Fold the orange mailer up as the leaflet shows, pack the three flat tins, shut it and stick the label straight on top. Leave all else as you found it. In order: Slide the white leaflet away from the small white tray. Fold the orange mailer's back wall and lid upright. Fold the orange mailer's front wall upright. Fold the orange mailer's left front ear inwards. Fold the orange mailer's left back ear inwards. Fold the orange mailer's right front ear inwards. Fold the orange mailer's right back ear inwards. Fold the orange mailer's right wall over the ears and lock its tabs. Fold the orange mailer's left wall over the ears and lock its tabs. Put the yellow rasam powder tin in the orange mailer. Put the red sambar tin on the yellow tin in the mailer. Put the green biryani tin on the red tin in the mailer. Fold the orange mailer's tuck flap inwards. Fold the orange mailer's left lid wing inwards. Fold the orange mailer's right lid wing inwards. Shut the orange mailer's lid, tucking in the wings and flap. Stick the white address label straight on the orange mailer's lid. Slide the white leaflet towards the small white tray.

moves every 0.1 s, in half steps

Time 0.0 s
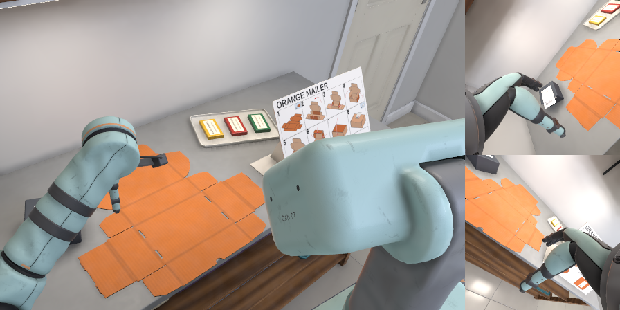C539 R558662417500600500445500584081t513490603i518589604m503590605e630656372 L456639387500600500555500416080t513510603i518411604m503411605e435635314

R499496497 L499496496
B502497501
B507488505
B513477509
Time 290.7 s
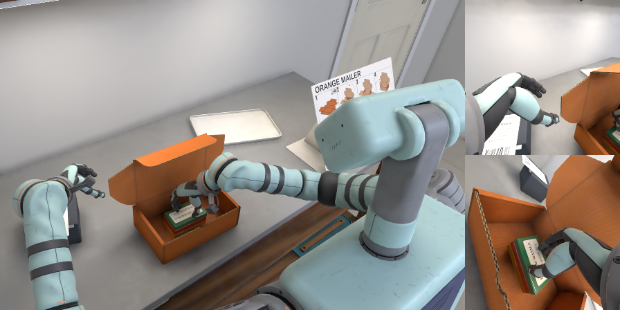C539 R491701434501600504408500538034t513516604i518563605m504562605e582675439 L437672424552573544556510418048t512492605i518431605m503431605e457675324

L458518540477482487500t500500499i500501500m500500499
Rt498501500 L478520538486488492500t500498500i500502500m500501500
L502518538i500498500m500499500
L523514532
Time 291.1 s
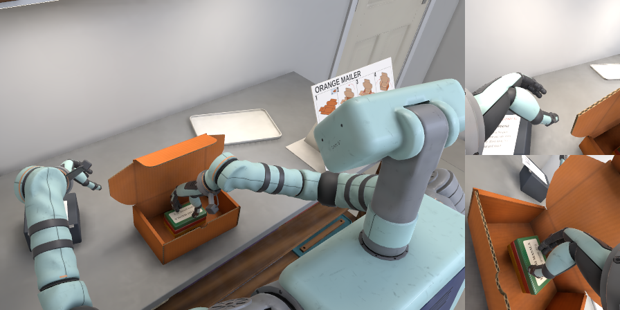C539 R491701434501600504408500538034t513516604i518563605m504562605e582675439 L434676432553574541562500421045t513490605i518433606m503432605e456670333

L535510525
L534504511
L529502498t500500499
L529500480
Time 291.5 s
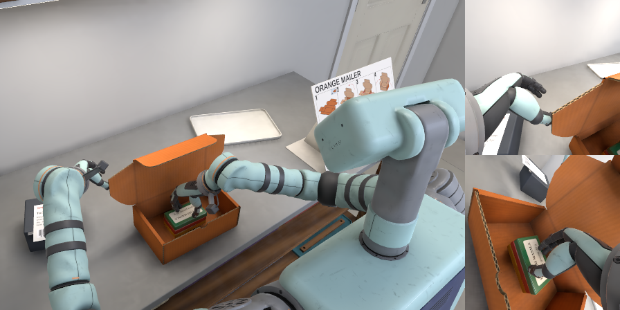C539 R491701434501600504408500538034t513516604i518563605m504562605e582675439 L441677433553574542562500422045t513489605i518431606m503431605e458672333

L534498465e507522466
Rt497501500 L534500463t500501500e507524466
L534502469
L536500479
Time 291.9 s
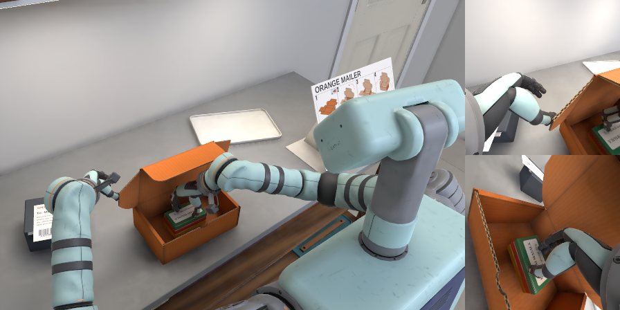C539 R491701434501600504408500538034t513516604i518563605m504562605e582676439 L449678425552574542562500422043t512488604i518431606m503431605e459677325

L541498488t501503500
L541494501t502504500
L539486515t502505501
L534480526t503506501
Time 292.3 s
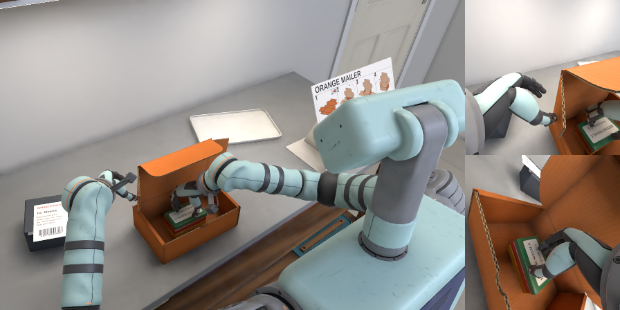C539 R491701434501600504408500538034t513516604i517563605m504562605e582676439 L457676426553574542562500421045t510489604i518431606m503431605e460679324

L529478533
L524482535t505503500
Ri502505500 L517484534
L518486532t505500500
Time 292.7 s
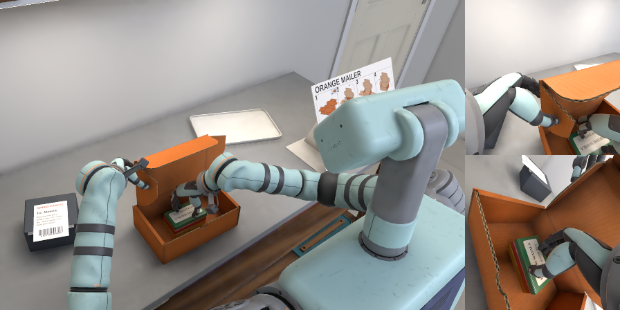C539 R491701434501600504408500538034t513516604i518563605m504562605e582676439 L462672433553574541562500421049t511493605i518431606m503431605e460676332

L517490530t505499500
L511494518t505498500
Ri501504501 Lt504497500
Ri501503501
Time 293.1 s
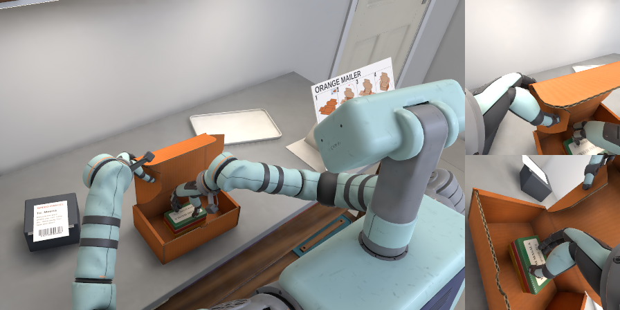C539 R491701434502600504408500538034t513516604i518564605m504562605e582675439 L464671436553574541562500421048t514493605i518431606m503431605e461675335

Rm499501500 L498500499t502497500
L488498488t502497500e500504491
Ri501503501 L476498471t501497500e495504476
Rt497500500 L462498452t500496500e488500457
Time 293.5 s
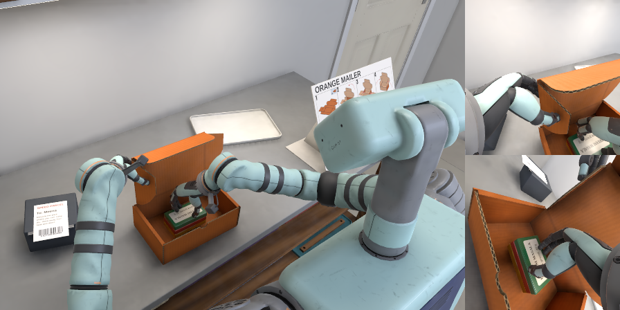C539 R491701434502600504408500538035t513516604i518564605m503563605e582675439 L460671432553574542562500421047t515491605i518431606m503431605e460676332

Ri500502502 L454500437e483500444
L454504427t499498500e486502434
L462508419t498501500e492504426
Rt500500501 L488508415e501508419
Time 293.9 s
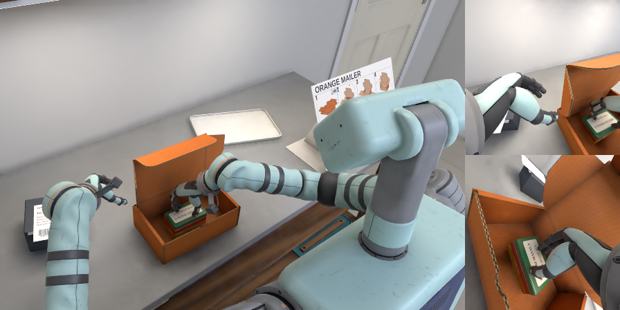C539 R490701434501600504407499538034t510516604i518562606m503563605e582676439 L451672414553574542562500422045t514489605i518431606m503431605e458677317

Rt502500500 L516510417e510512419
L540512421t499501500e518516420
Rt503500500i500503500 L554510434497502501500e521514430
L550510472493510510500
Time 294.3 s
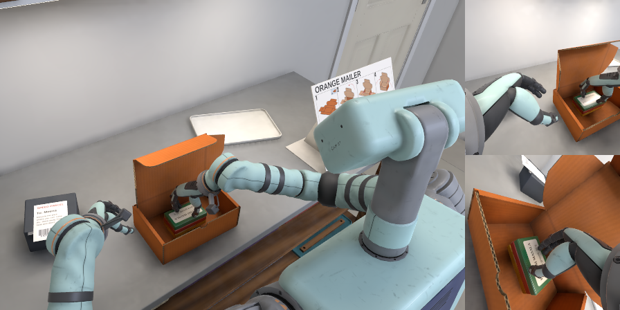C539 R491701434500600504407499538034t512516604i518563606m503563605e582676439 L460675399551576541561501421046t513490605i518431606m503431605e461680300

Rt502499500 L539510511489516519500
L533510528487518523500
Rt503499500 L533510530488518526500
L533510528488518526500
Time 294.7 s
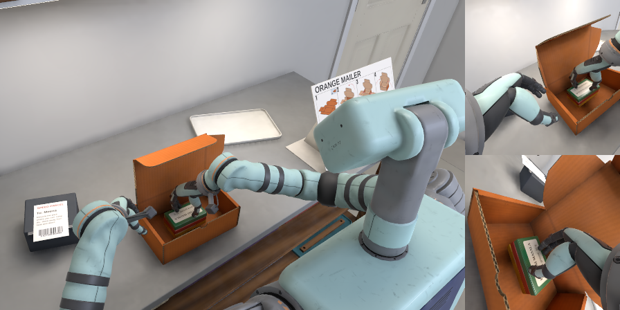C539 R490701434501600504407499538035t512516604i518563605m503563605e582675439 L467678404541587527550504413046t513490605i518431606m503431605e459677305

L532508527488518526500
L532508527488518526500e494492548
L531508525489518524500
L519504515493510515500
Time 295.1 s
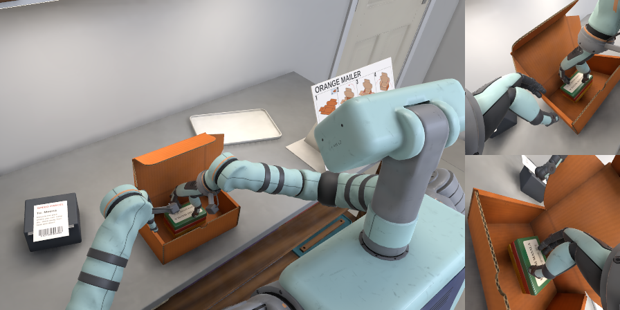C539 R490701434501600504407499538035t512516604i518563605m503563605e582675439 L473681408526595515537505407046t513490605i518431606m503432605e457675315

Rt503500500
hold
Ri500502500
Rt503499501
hold
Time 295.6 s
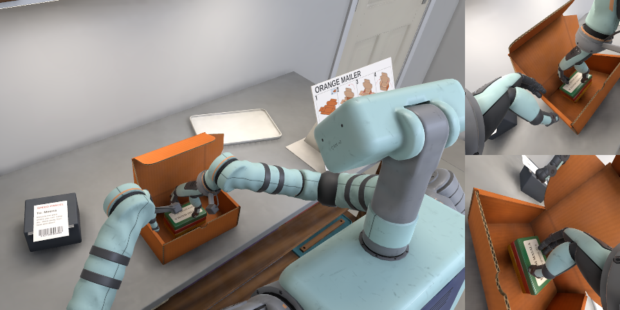C539 R491701434501600504407500538035t513516604i518563605m503563605e582675439 L473681409526595515537505407046t513490605i518431606m503432605e456675316

L501500503
hold
Ri499501501 L501500503
hold
Lm500499500
hold
R509498500 L504500500t500495500i500505500m500505500
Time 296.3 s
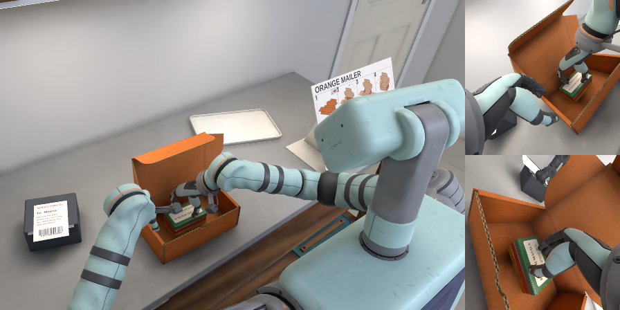C539 R490701434502600504407500538034t513516605i518563605m503563605e582675439 L473681409526595515537505407046t513490605i518431606m503431605e457675317

R517464497 L508502497
R531438503495504502500t499500500i500499500m501499500 L511500494t500495500i500505500m500505500
R556438512487510509500 L515498491t500496500m500501500
R573450522480516515500t498501499i501498499 L526502505498506505500t500488498i500508498m500504499
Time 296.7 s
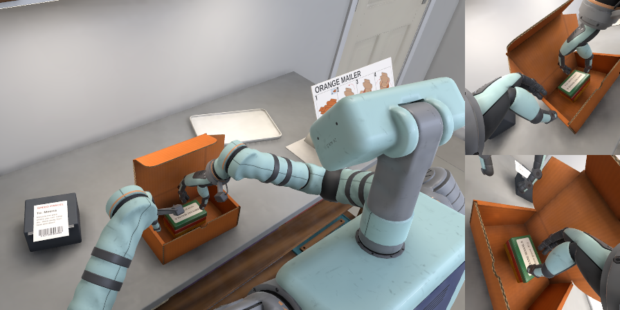C539 R497691436499600499409499541035t514515605i517564606m504563605e587674443 L475682408526595515537505407035t513485605i517437606m503437605e457676316

R579460529477518516500 L542508532492514518500t500498500i500503500m500501500
R577466533477518516500t499500500 L551516558488518526500t500502500i500499500
R574470536477518518500 L551520571488518527500e519496599
R568470539475520517500 L548522579488518526500e529496601
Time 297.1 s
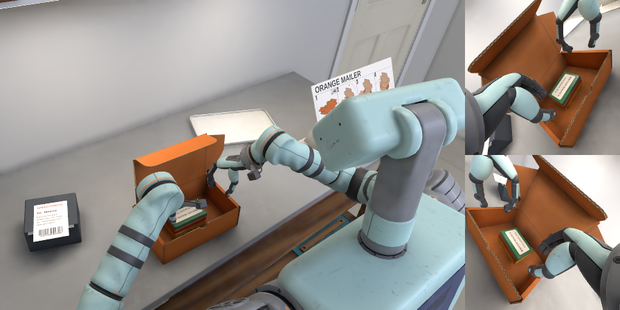C539 R513684442484597483416495554034t513516605i518562605m504562605e606676445 L484686419511599505525502403032t513483604i517439605m503438605e459674332

R559472544475520517500 L544524583491518525500e537490598
R549474553477518518500 L533538572493514521500
R540476558478518519500 L517560545497508512500
R535478558479518517500e538506489 L505560522500504504500
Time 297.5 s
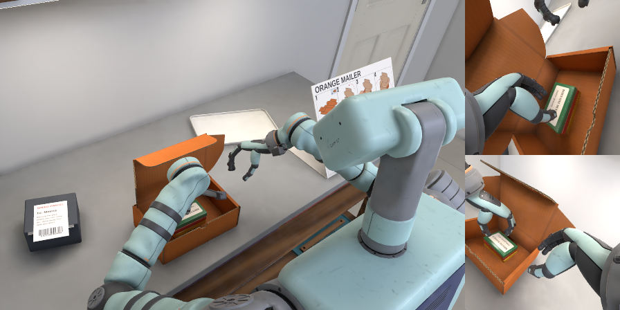C539 R524678454467589469425495566034t513516605i518562605m504562605e620677445 L491695434497600498515498401033t513484604i517438605m503438605e466674347

R534478557477518516500e530508487 L500540504
R533478559477520518500 L499524497
R533480559477520518500 L499518497
R526484545483514512500 L500518496
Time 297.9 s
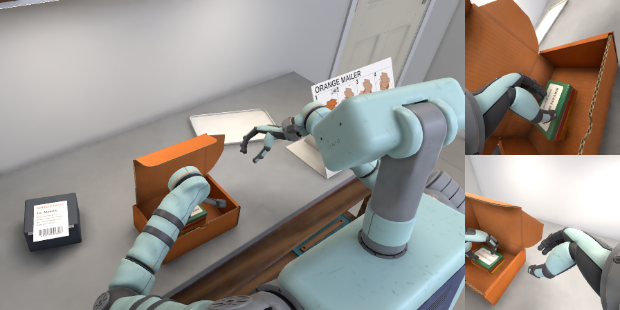C539 R531673467450577460436499577034t513516605i518562605m504562605e627677442 L491701435496600499514500401033t513484604i517438605m503438605e468676347

R511492520493506506500
L497518497i501499501
R497500501
L497518497497500501500
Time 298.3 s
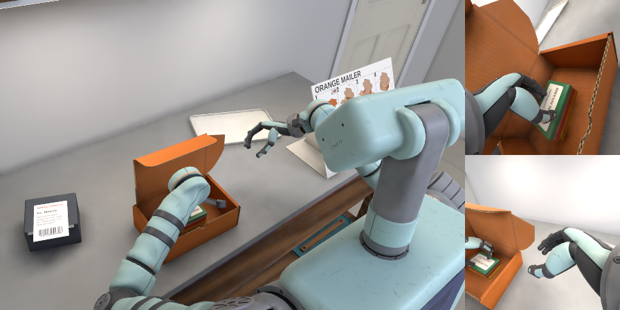C539 R532672469447574458438500579034t513516605i518562605m504562605e628677442 L491701435496600500514500401033t513484604i517438605m503438605e468676346

Lt500501501
Li501498501
hold
R496498500
hold
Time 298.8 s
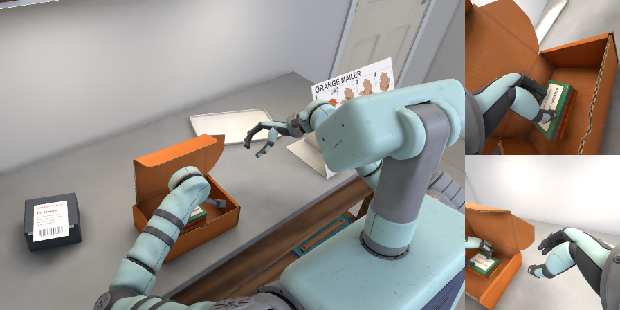C539 R532672469447574459438500579034t513516605i518562605m504562605e628677442 L491701435496600499514500401033t513484605i518438605m503438605e468676347

Li501497501
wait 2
R472500527t500495500i500506500m500506500
R445502554t500494500 Li501496501
R435504561e425488521
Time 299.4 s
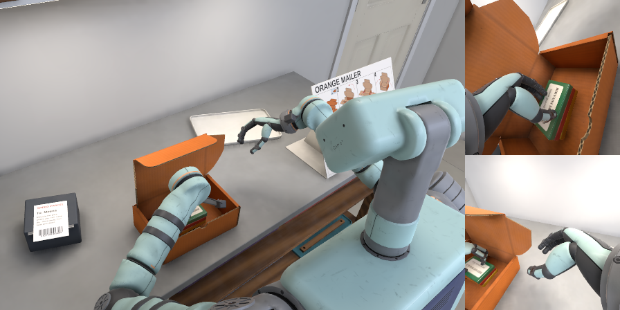C539 R526673475448574458438500578042t513512605i518566605m504567605e621676445 L491701435496600499514500401033t513483605i518438605m503438605e468676347

R435502561e424486518
R436502559e426480519
R440504556 Lt499502500
R447510535 Li501495501
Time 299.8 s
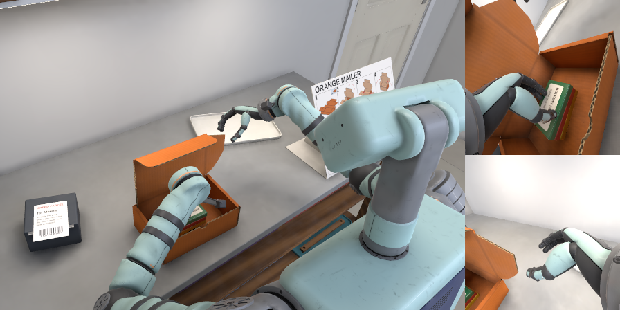C539 R513674489448574458438501578046t513510605i518568605m504568605e605671449 L491701435496600499514500401033t513484605i518438605m503438605e468676347

R455516506
R464514484 L500520496
R469508471
R481504469
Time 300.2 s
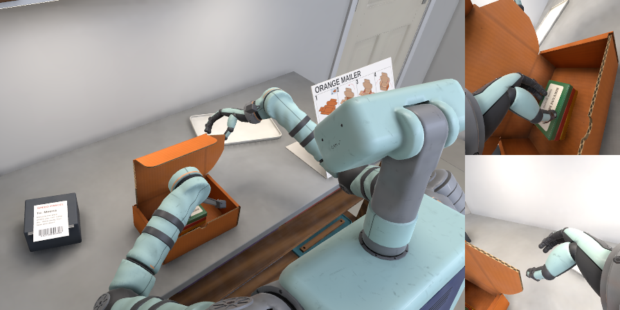C539 R504677487448574458438500578046t513510605i518568605m504568605e599672448 L491701435496600500514500401033t513484604i518438605m503438605e468676347

R494500473 Li502494501
R515498467
R530498459
R531498457 Li501494501
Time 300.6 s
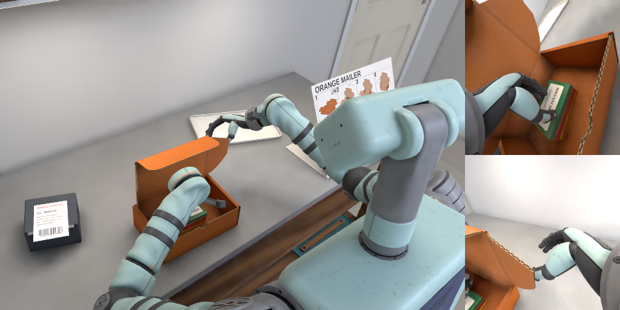C539 R507677479447574459439500579046t513510605i518568605m504568605e603676446 L491701435496600500514500401033t513484604i518438605m503438605e468676347

R523502458
R513502457
R501498459e504516486
R489492462 Lt499503500i501493501
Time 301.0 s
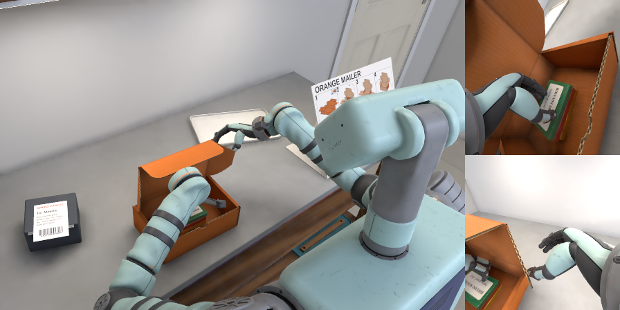C539 R510678470447574459439500579043t511512605i518568605m504568605e608680443 L491701435496600500514500401033t513484604i518438605m503438605e468677347

R476484465
R466480474t503496499
R463478481
R462482487t504497500
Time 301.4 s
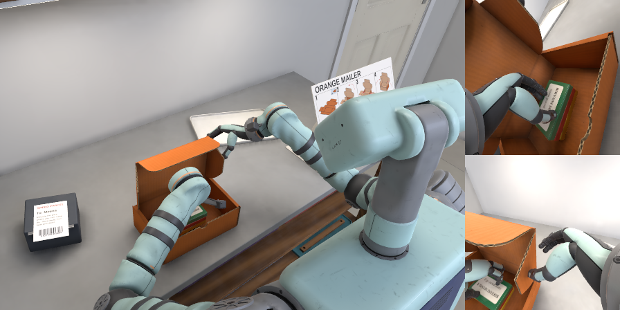C539 R504674464447574459438500579046t510510604i518568605m504568605e603679443 L491701435496600500514501401033t513484604i518438605m503438605e468677346

R466486489t505498500 Lt499503501
R475486482496500498500t505499501 Li502492501
R487488476494500495500t505501501
R492492483t505502501
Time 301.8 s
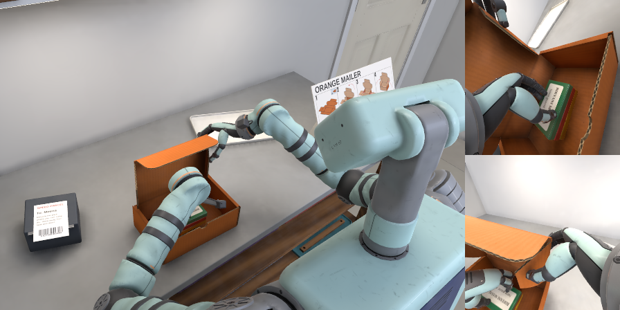C539 R499671460449574457438503578048t512507604i518568605m504568605e597676444 L491701435496600500514500401033t513483604i518438605m503438605e468676347

hold
Rt503502500
Rt502502500 Lt498504500
Rt501500500i500497500m500497500 L500514496i501492501
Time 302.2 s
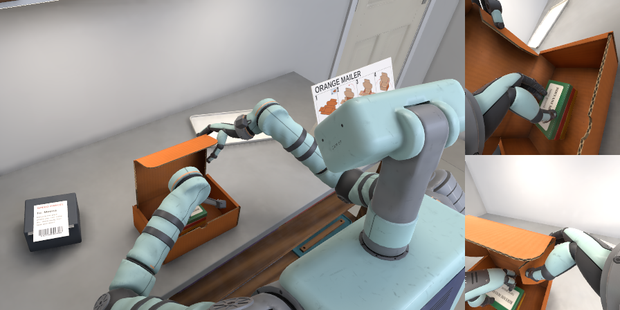C539 R498671459449574456438504578047t514509605i518568605m504568605e597676444 L491701435496600499514500401033t513483604i518438605m503438605e468676347

Rt499499500i500495500m500495500 L509484491
R499498502 L515452482498498499500
R501496503502502501500t499508500i499497500m500499500 L501434463501494492500t500499500i500502500
R502496501503502503500t500510500 L485440441507488484500t501498500i499506499
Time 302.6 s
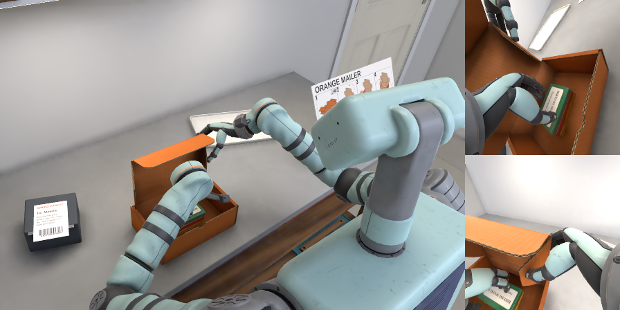C539 R498671460449574457438503579043t513508605i518564605m504564605e597676445 L492693431498600500516500401039t511486604i519431606m503438605e466675346

Rt500511499i500497500m500499500 L469454427511484476500i499506499
Rt501511498i500494499m500497499 L458466422511482472500
Rt501510498i500493499m500495499 L453472424511482472500t501499500i500502500
Rt502510499i500492499m500495499 L451472429511480472500
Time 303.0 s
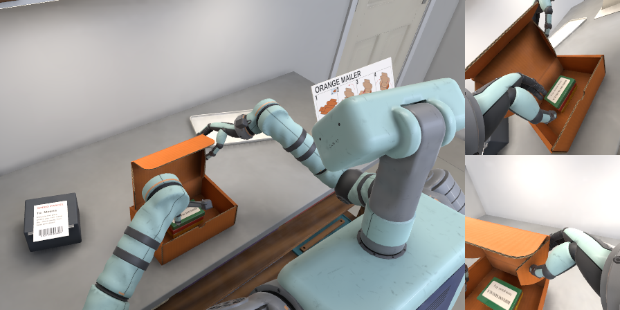C539 R498671460448574457439502579031t512519603i518561605m504562605e597677444 L485685416517598510529504404035t512485604i518437605m503438605e459676327

Rt502509499i500492499m500495500 L448472439511480472500e490504416
Rt502508499m500496500 L442474449511482472500e497504424
Rt501504500 L438476457511482472500e500502432
Rt501502500i500497500m500497500 L437476460512480474500e503500440
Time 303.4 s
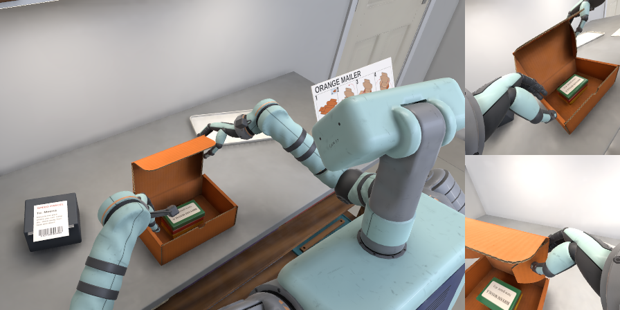C539 R498671460448574457439502579022t512523604i518557605m504558605e597677444 L472679405536591522544504410034t513484604i518438605m503438605e458677310

Rt501500500i500498500m500498500 L433476468512480474500e504500451
Ri500499500m500499500 L431476482512482474500
L430480519510484478500
Rt501500500 L428484553507486484500
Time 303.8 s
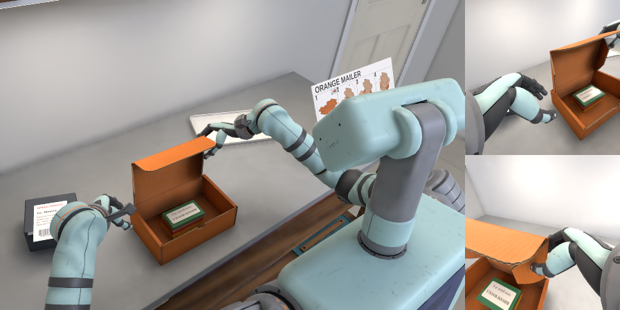C539 R498671460448574458439502579023t512522604i518557605m504558605e597677444 L457674403548580535556502417034t513484604i518438605m503438605e458676304

Rt500499500i499500500m499500500 L429486569507490485500e491494573
L440486574505492489500e494492581
Rt501499500i500501500 L484488570502494495500
L527490561
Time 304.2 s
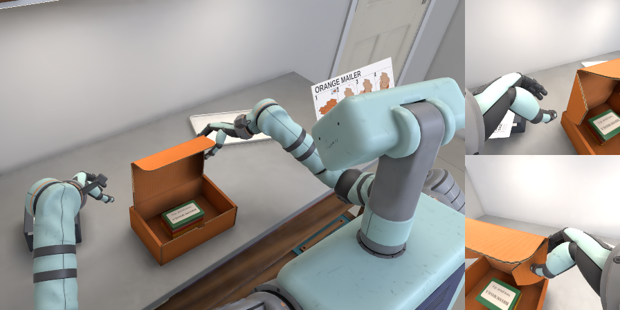C539 R498671460448574457439502579025t512520604i517557605m503558605e597677444 L446671419554574540561499421034t513484604i518438605m503438605e456674320

L548492550
L553494544
L550498540
Rt501500501 L550500536
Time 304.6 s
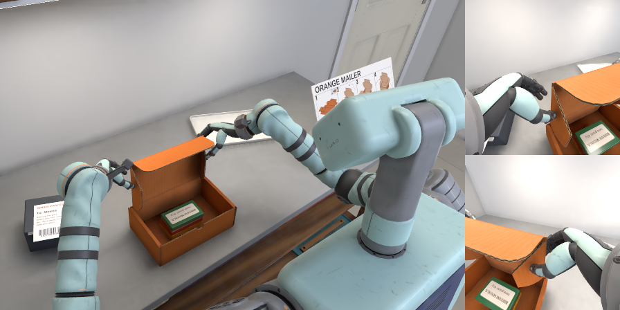C539 R498671460448574458439502579027t512519604i518558605m503559605e597677444 L456671429553574541561500421034t512484604i518438605m503438605e458674328

L549500529
R502498496502500501500 L546500521502500501500e520516524
R507502485506500507500t501500500 L538504504510500502500
R512506473510500518500 L531506485516500503500t503499500
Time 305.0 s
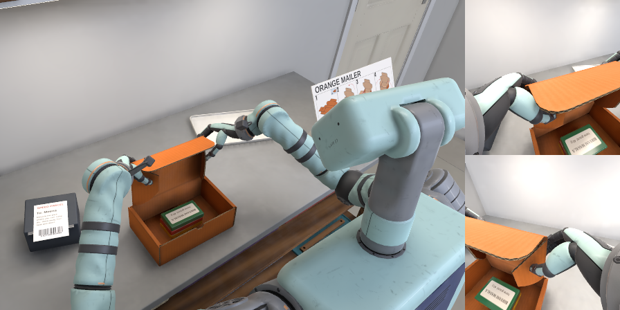C539 R498672460447574459438499579027t512519605i518559605m503559605e599678443 L465672433552574543561502421035t511485604i518438605m503438605e462678332

R517508468511498525500 L527508475523500504500
R521512468514498528500 L524512471529500504500
R525516469515498531500 L522516470532502506500t502498500
R524518471515496531500 L520520470534504507500
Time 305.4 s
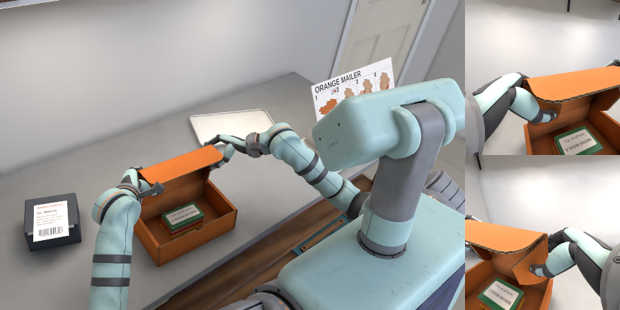C539 R502674453433565465440479577028t512518604i518559605m503559605e607689433 L470674428550565557560521423035t513485604i518437605m503437605e470689322

R523522473515494531500 L521524472534506507500
R520524474514494533500 L519524473534506507500i499501500
R520526476514494533500 L518526475534506507500
R519526478515494531500 L517526477532506508500t500499500m500502500
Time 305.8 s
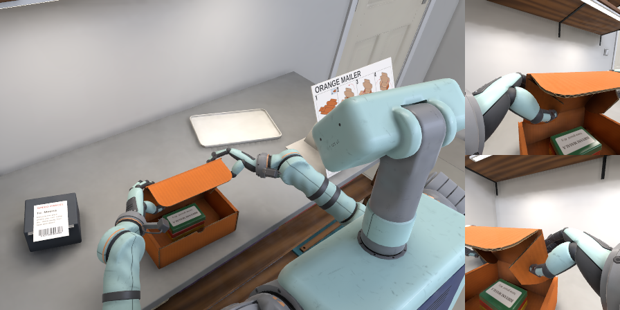C539 R507679448420551468444456570029t512518604i518559605m503560605e618696422 L474679423550551570555544429035t514484604i518437606m503436605e480696309

R515524481514494526500 L514526478529506509500
R513524482513494524500 L513524482527506508500e497494463
R511522485513496519500 L508522486521504507500m500503499
R510520492510500511500 L507518490512500508500t500498500i500502499e508502488
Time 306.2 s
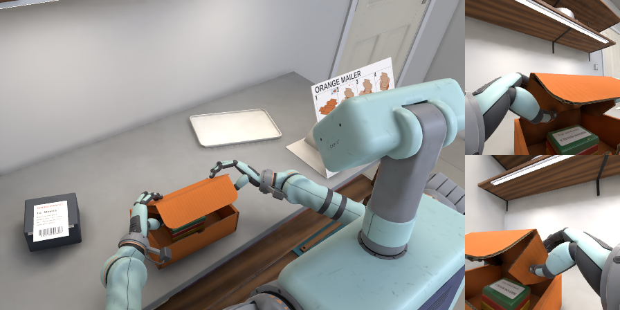C539 R509684444413540470451440562029t512518604i518559605m503560606e628693424 L477684419550540577549561437035t513484605i517437606m504436606e481696301

R506510496506500505500 L502510495506500505500m500504499e507502494
hold
R501500498500500500500 Li501501500
hold
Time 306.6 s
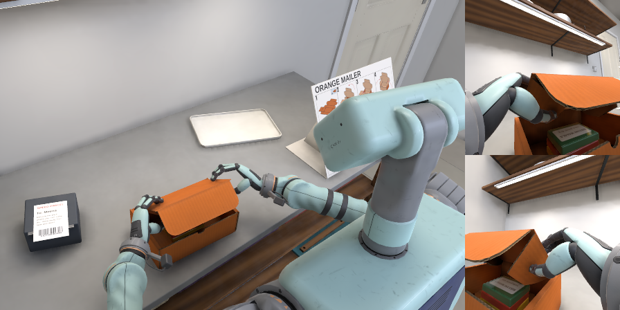C539 R510685444412539471452437561030t512518604i518559605m503561606e630690427 L477685419549539578547564439035t513485605i518438605m504436605e482696301

Lm500504500
Rt501503500i500498500 Lt501501500i500497501m499501500
R503496488500504500500t501509498i500494499m501494498e493528462 Lt501508500i500490501m499494500
R508496482500506500500t502516496i500490497m501492497e491544432 Lt501514499i500487500m499488499
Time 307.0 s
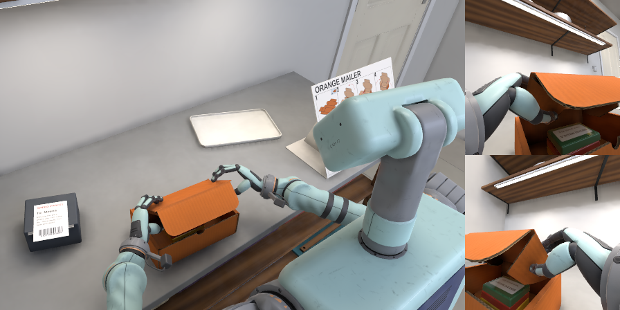C539 R510685443412539473453437562025t512521604i518558605m504560605e630693424 L477686419549539578547563439044t513489605i518432606m503433606e482696300

R508496488500506500500t502520494i499487496m500490497e494528455 Lt501514499m500487499
R502498496502502501500t502515496e498506490 L498496495t501511499m500493499
R500498500i499489497m500492498e498498504 L475492473m501498500
R501498503501500503500i500489497m500492498e499496506 L453486453496498500500
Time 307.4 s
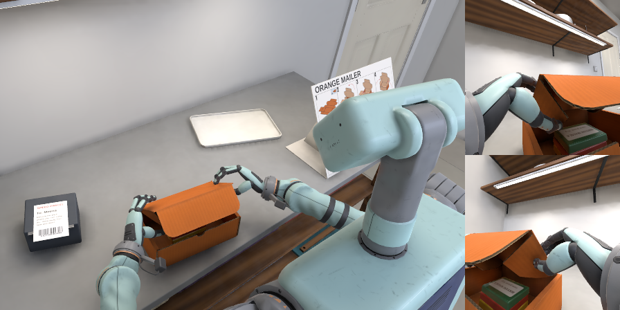C539 R511685442411538474454436561010t512530602i517552604m503554604e629696419 L473685414549539578548563439065t513502604i518425605m503424605e481695298

R499498502t501508498m500492498e499496506 L460474451486492507500t500500501e442448443
R499498502t501510497i499490497e499496506 L481462460476488513500t500497500e437442450
Rt501511497e500498504 L492456470474488514500t500495500e479478478
Ri499491497m501494498 L497458477472484514500t500495500e509508504
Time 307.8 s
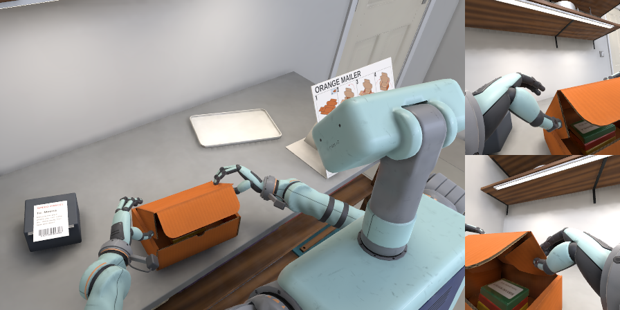C539 R510684442411538474455435561006t513532602i517549603m503551604e629695420 L468678406538557573547556432062t513499604i518424605m504424605e473687289

Rt501509497i500492498 L505464485469482515500e507512519
Rt500506498i500493498m500495499 L513468491469484515500e494506532
Rt500503499i500496499m500498500 L525472498470484513500e493510550
Rt499500500i500498500m500499500 L535476505471484515500e492510567
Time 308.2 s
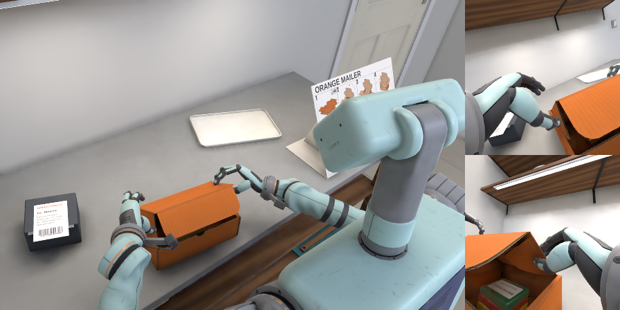C539 R510684443411538475455435561006t513531603i518548604m504551604e629695420 L471672404521576562551545427060t513497604i518424605m504424605e473689296

Rt499498501i500500501 L546480510471484515500e485502581
Rt499497501i500501500m499500500 L554484516471486515500e484496594
L570490525478488514500
Rt501498500i500501500 L588498533487490514500
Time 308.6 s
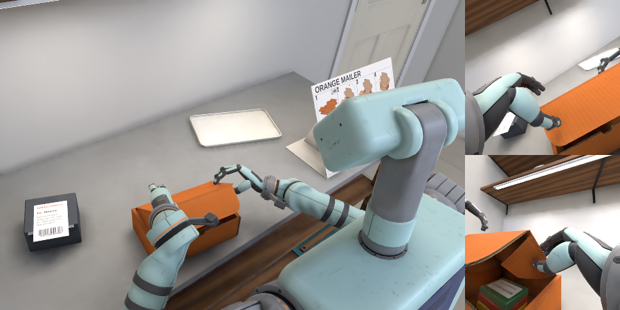C539 R511685443411538474455435561012t511527604i518551605m503552605e629695420 L485671409506587549555538426060t513497604i518424605m504424605e472691316

Rm500499500 L597506537499496513500
L594514540507500510500e549520553
Rt501503499i500498499m501498499 L574528540511500509500e525510522
Rt502505499i500496499m500496499 L547538537516500509500e504502500
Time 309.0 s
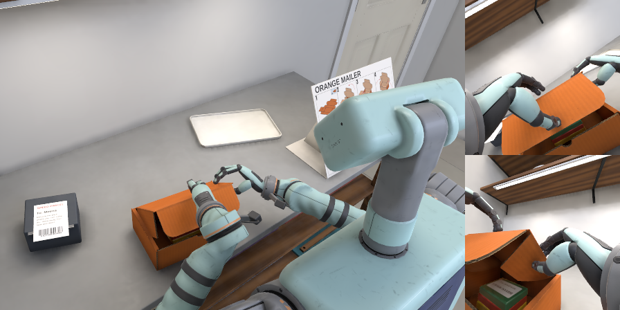C539 R511685443411538474455435561014t511526604i518552605m504553605e629695420 L503675418498584554553547429060t513497604i518424605m504424605e482695329

Rt502507499i500495498m500495498 L523524521510502507500
Rt502505499m500496498 L506508505504502502500
Rt502506499m500496498 L499500497
hold
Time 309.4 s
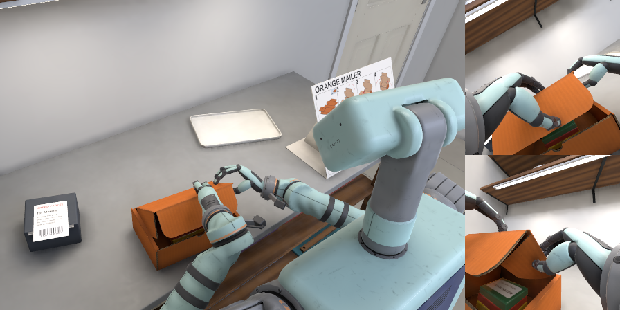C539 R511685443411538475455435561011t512527604i518550604m503552605e629695420 L504678420497582557551550430060t513497604i518424605m504424605e482695328

Lt499500501
hold
Rt501504499
Rt501500500i500499500m500498499 L498496495
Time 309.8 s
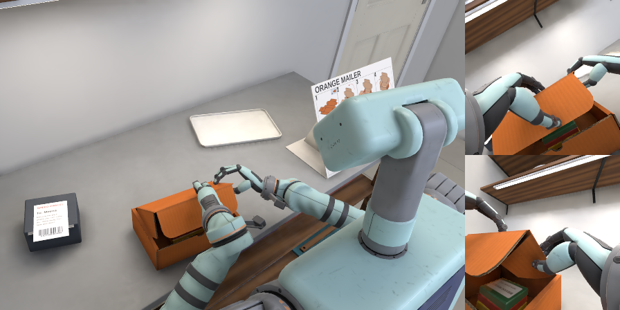C539 R511685443411538475455435561011t512528604i518550604m503552605e629695420 L504678420497582557551550430060t513497605i518424605m504424605e482695328

Lt500499500i499502500m500501500
Lt500494500i499505500m500503500
Ri499499500 Lt500488500i499509500m500505500
Lt500488500i500508500
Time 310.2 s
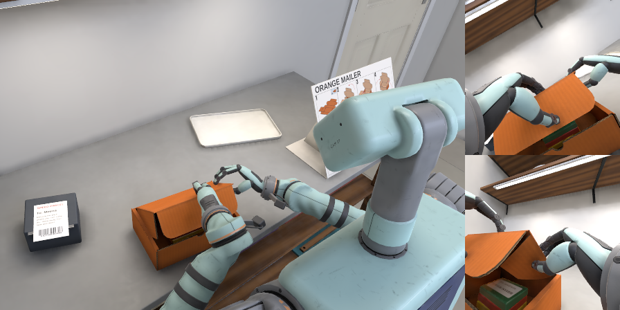C539 R511685443411538474455435561013t511526604i518551605m503552605e629695420 L504678420497582557551550430050t513491605i517429605m504427605e482695328

Lt500493500m500505500
Lt500497499i500506500m500505500
Rm500499500 Lm500505500
L499502497500502500500t500501500i500503500
